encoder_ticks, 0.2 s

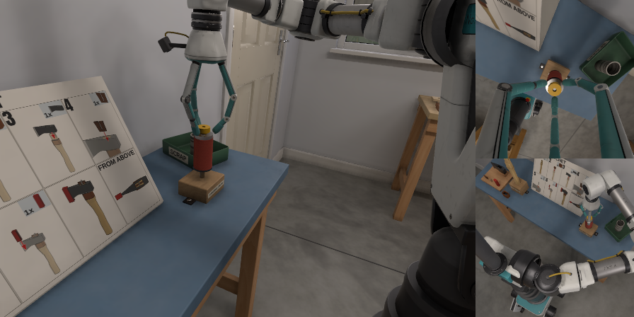R joints 95 54 -80 110 -89 98 -23, 484 -189 168, 0 0 -100, -21 -98 0, 39, tips 0 -25 199, 23 13 200, -23 13 199. Torso joints 254. Camera 246 391 392, 23 -87 -43, -95 -29 8
3124,2663,1133,3295,1035,3159,1792,39,0,-25,199,23,13,200,-23,13,199,254

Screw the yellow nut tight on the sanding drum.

3121,2661,1138,3293,1034,3163,1365,38,0,-25,199,22,13,200,-22,12,199,254
